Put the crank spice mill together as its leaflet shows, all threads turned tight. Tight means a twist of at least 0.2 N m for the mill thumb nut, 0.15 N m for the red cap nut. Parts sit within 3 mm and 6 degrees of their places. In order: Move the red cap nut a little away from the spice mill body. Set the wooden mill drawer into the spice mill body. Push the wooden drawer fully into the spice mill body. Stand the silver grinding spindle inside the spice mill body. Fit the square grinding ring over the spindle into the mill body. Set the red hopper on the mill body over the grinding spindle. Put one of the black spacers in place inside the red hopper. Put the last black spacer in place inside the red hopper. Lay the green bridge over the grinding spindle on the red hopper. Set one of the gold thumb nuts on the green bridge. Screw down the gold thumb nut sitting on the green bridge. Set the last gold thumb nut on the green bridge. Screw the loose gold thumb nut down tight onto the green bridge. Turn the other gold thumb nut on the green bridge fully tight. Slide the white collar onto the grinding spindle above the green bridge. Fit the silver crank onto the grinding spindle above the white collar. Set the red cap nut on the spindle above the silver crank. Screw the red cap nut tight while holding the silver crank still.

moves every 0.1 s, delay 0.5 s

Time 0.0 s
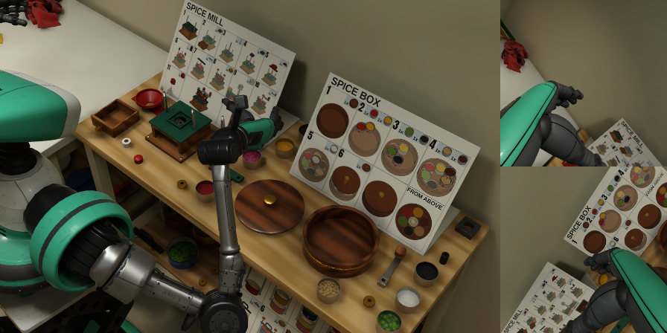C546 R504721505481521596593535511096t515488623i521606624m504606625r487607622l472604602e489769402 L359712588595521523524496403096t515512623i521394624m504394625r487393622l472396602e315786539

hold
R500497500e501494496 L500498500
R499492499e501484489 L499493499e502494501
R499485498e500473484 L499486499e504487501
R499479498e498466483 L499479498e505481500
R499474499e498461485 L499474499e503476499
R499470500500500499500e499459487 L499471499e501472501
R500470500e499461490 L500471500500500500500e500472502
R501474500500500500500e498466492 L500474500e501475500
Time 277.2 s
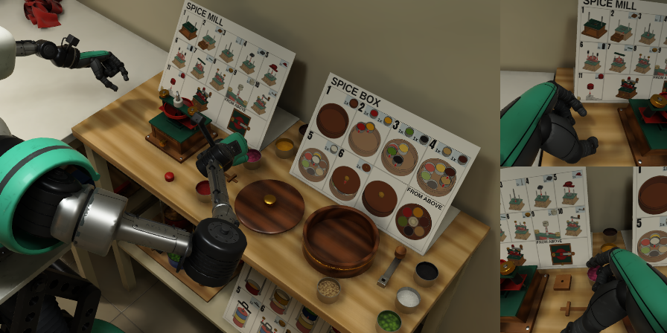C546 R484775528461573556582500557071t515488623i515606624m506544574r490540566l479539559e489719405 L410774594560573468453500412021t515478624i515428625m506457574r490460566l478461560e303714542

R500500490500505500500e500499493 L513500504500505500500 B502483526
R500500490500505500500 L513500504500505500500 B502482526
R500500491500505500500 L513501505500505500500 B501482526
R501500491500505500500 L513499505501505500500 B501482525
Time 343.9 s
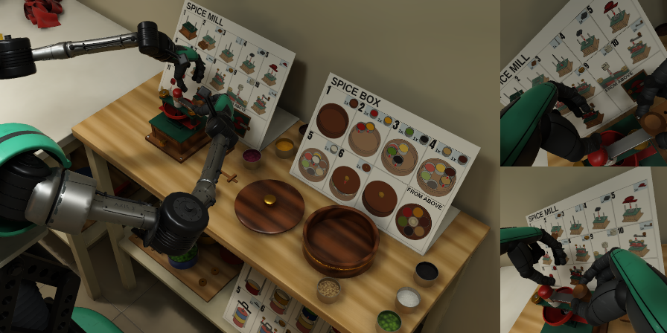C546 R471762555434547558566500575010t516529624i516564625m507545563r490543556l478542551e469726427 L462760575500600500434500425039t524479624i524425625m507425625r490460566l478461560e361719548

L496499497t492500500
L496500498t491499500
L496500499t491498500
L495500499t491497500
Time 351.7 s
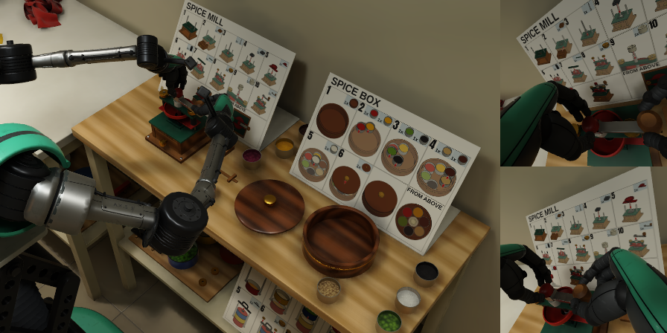C546 R470762554434547558566500575010t516529624i515564625m507545563r490543556l478542551e469726427 L454761570501600500477500403026t515473623i523432625m506432624r490460564l479461558e361722547

L502502500
Lt500494500i500506500m500505500
Lt500488500i500511500m500511500
L500500500t500487500i500512500m500512500
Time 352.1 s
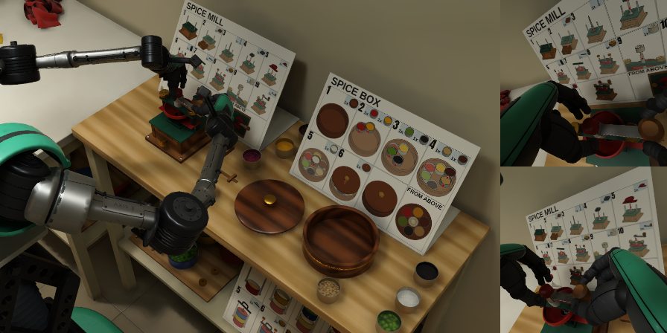C546 R470761555434547558566500575010t516529624i516564625m507545563r490543556l478542551e469726427 L454761570500600500481500402035t515479625i524429625m506429625r490460566l478461560e364721545

Lt500496499i499501500m500500499
Lt501485494i499503497m500502497r500500498l501500498
Lt503471487i498511495m499509494r500500497
Lt504464483i498516493m499514493l501500497
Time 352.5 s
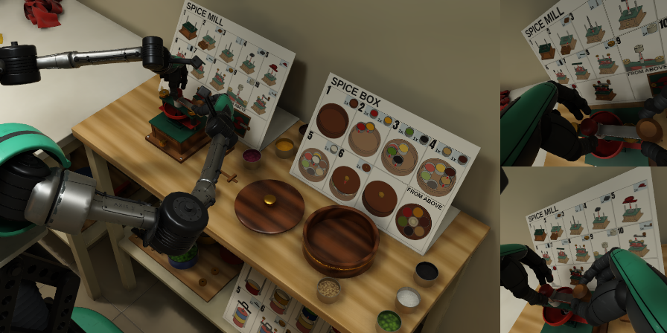C546 R471762555434547558566500575010t516529624i516564625m507545563r490543556l478542551e469726427 L454761570500600500481500402025t515474625i524434626m506434625r490460566l478461560e364721545

Lt505466484r500500497l501500497
Lt506465484i497518493m500514494r500500497
Lr500500497l500500498
Lr500500497l500500498
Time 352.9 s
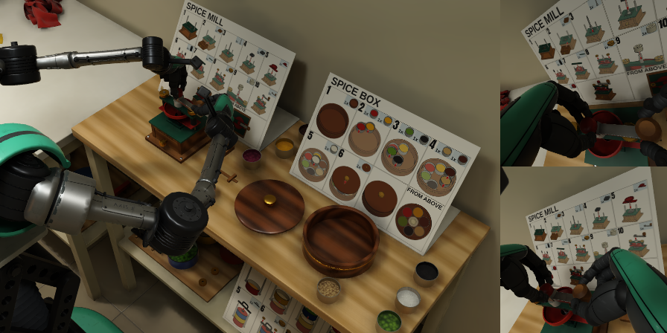C546 R471762555434547558566500575010t516529624i516564625m507545563r490543556l478542551e469726427 L454762569500600500481500402017t515469624i524437625m506437624r490460564l479461558e364721545

Ll500499498
L501499502500503500500r500499497l500499498
L501499502500507500500
L501499502500510499500
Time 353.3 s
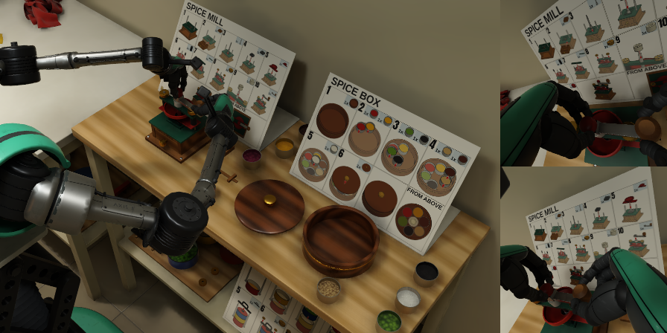C546 R470761554434547558566500575010t516529624i515564625m507545563r490543556l478542551e469726427 L454762569500600500481500402015t514469624i524438624m506439623r490460561l479461555e364721545

L501499501500511499500r500499499l500499499
L501499501500512499500
L501499501500512500500
L502499501500512500500r499499499l500499499
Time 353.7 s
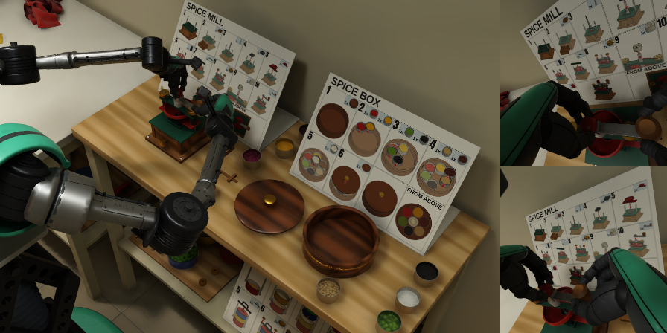C546 R470761554434547558566500575010t516529624i515564625m507545563r490543556l478542551e469726427 L454762569499600500478500402015t515469624i524438624m506439623r490460558l479460553e364721545

L502499501500512500500
L501499500500512499500
L502499500500512499500
L502499500500510499500
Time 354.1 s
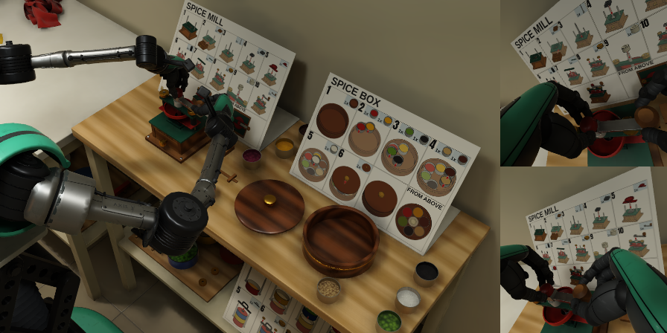C546 R470761554434547558566500575010t516529624i515564625m507545563r490543556l478542551e469726427 L454762570500600500464500407015t516469624i524438624m506439623r490459557l478459552e360722547

hold
hold
hold
L502499500500504500500
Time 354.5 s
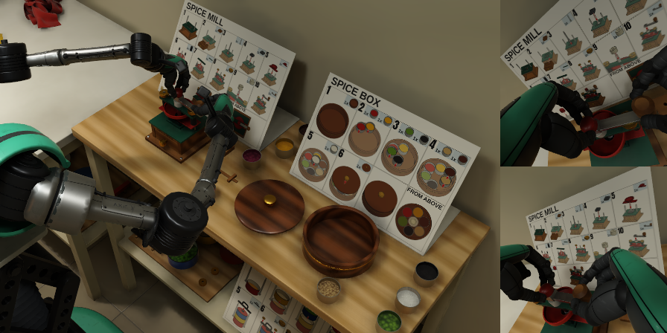C546 R470761555434547558566500575010t516529624i515564625m507545563r490543556l478542551e469726427 L454762570500600500448500415015t516469624i524437624m506439623r490458556l478458551e356723550

L502499500500508500500
L502499500500511500500
L502499500500511499500
L502499499500510499500t503465483r500499500
L502499499500510499500e494497505
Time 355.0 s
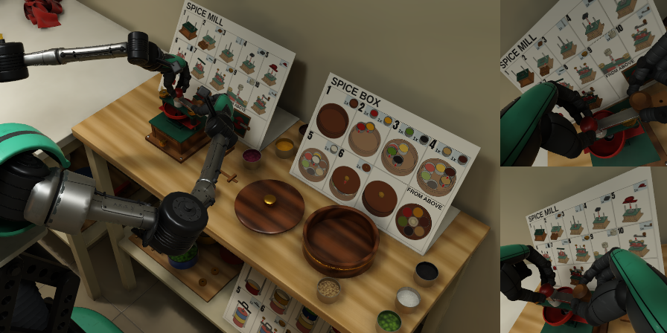C546 R470761554434547558566500575010t516529624i515564625m507545563r490543556l478542551e469726427 L454762570500600500444500417015t516469624i524437625m506439623r490458556l478458551e355723550

hold
L502499500500503500500
hold
hold
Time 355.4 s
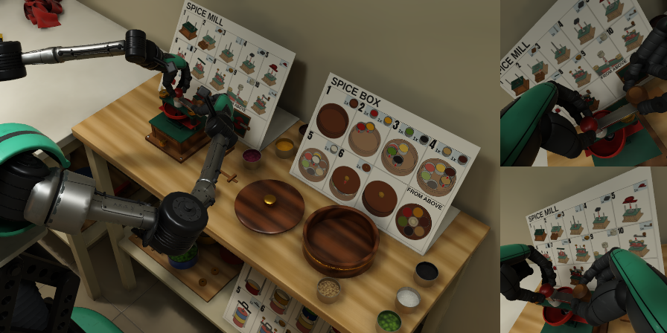C546 R470761554434547558566500575010t516529624i515564625m507545563r490543556l478542551e469726427 L454762570500600500433500426015t516469624i524437625m506439623r490458556l478458551e352723551

L502499499500504499500
L502499499500508499500
L501499499500511500500
L502499499500511500500
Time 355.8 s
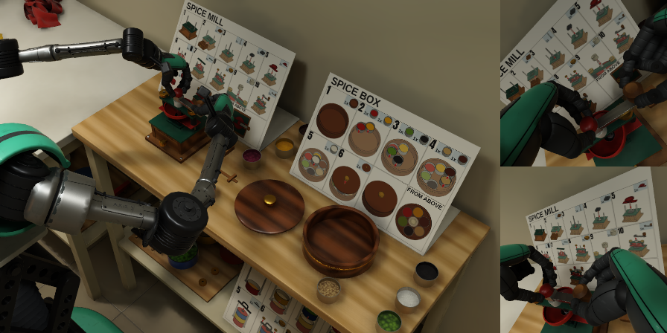C546 R470761554434547558566500575010t516529624i515564625m507545563r490543556l478542551e469726427 L454762570500600500428500430015t515468624i524437625m506439623r490457556l478458551e351722552

L502499499500511500500
L502499499500510499500
hold
hold
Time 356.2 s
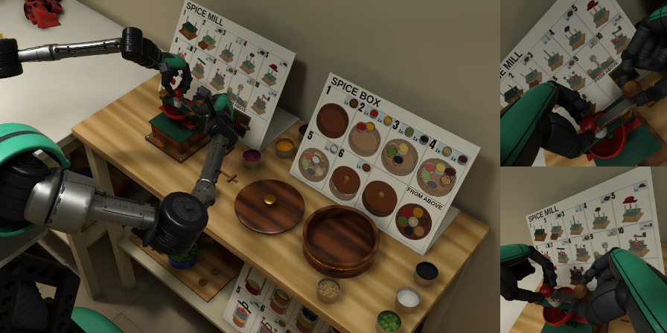C546 R470761555434547558566500575010t516529624i515564625m507545563r490543556l478542551e469726427 L454762569500600500425500434015t515468624i524437625m506439624r490457556l478458551e351722553

Rt498511497
hold
hold
L501499499500505500500
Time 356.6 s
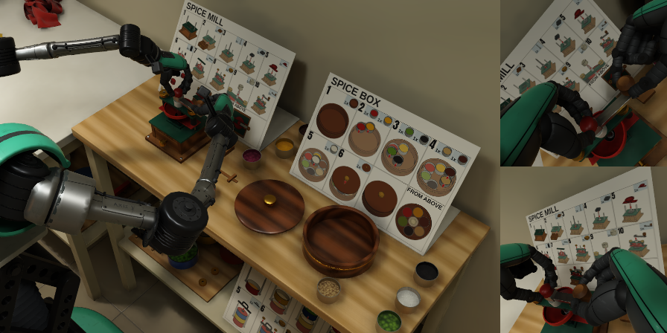C546 R470761555434547558566500575010t516529624i515564625m507545563r490543556l478542551e469726427 L454762569500600500416500446015t515468624i524437625m506439624r490457556l478458551e349722554

L501499499500508500500t504466484i496519493m500514493
L502499499500510500500
L502499499500510500500
L501499499500511500500
L501499498500510500500
L501499498500507500500
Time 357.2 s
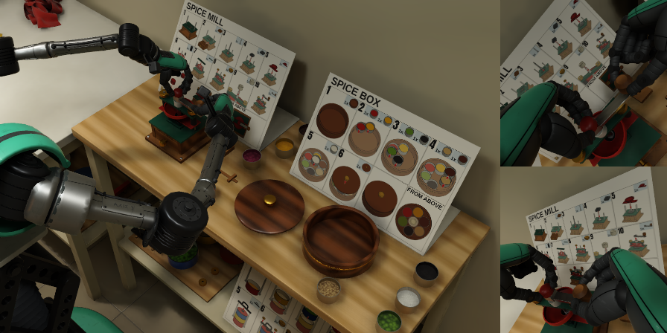C546 R470761555434547558566500575010t516529624i515564625m507545563r490543556l478542551e469726427 L454762569500600500413500450015t515468624i524437625m506439624r490457556l478458551e348722554

hold
hold
hold
L501499498499504500500t502467485i499520492
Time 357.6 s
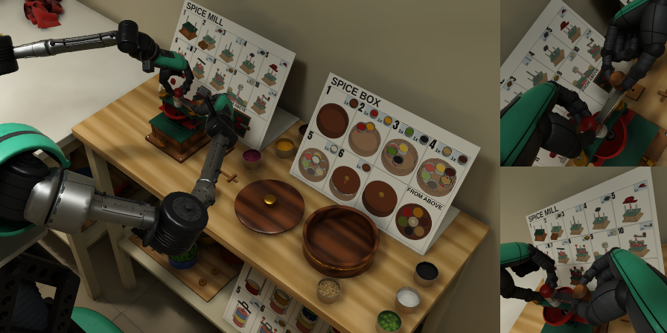C546 R470761555434547558566500575010t516529624i515564625m507545563r490543556l478542551e469726427 L454762570500600501407500462015t516468624i522436625m506439624r490457556l478458551e348722555

L501499498499508500500
L501499498500510500500
L501499498500510500500
L501499498500510500500
